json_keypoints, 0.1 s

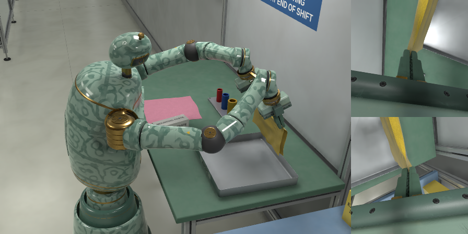R 694 -163 248, 41 8 -91, 90 15 41, 2. L 654 47 249, 42 7 -91, -89 -16 -42, 2. Base. Camera 212 -1450 1048, 6 86 -50, 100 -7 0
{"right": {"points": [645.7, -173.3, 356.9, 684.5, -165.2, 243.1, 704.5, -161.7, 252.4]}, "left": {"points": [604.1, 39.3, 357.6, 644.1, 45.7, 244.1, 664.0, 49.2, 253.5]}, "base": [0.0, 0.0, 0.000]}

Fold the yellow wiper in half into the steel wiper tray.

{"right": {"points": [645.7, -170.0, 357.5, 685.0, -162.5, 243.9, 704.1, -159.2, 252.7]}, "left": {"points": [604.2, 42.7, 357.6, 645.2, 48.8, 244.5, 663.1, 52.0, 252.9]}, "base": [1.1, -8.4, -0.015]}
